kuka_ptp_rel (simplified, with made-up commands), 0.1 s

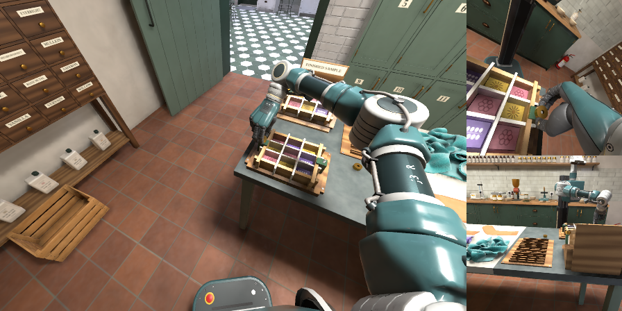R joints 88 33 -97 55 127 -97 -110, 578 -171 91, -1 -1 -100, -67 74 0, 22, tips 15 27 124, 23 65 125, 6 64 125, -10 40 61, -21 40 55. Torso joints 641. Base. Camera 131 -11 556, 62 -6 -78, -10 -99 0

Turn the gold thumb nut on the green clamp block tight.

PTP_REL {A1 -0.42, A2 3.29, A3 0.85, A4 4.32, A5 0.02, A6 5.94, A7 8.35}
GRIP(7.3)
SET_index({index_x -0.3, index_y -1.3, index_z -0.9})
SET_middle({middle_x 0.2, middle_y -1.2, middle_z -0.5})
SET_ring({ring_x 0.0, ring_y 1.1, ring_z -0.9})
SET_little({little_x -0.5, little_y -0.2, little_z -1.6})
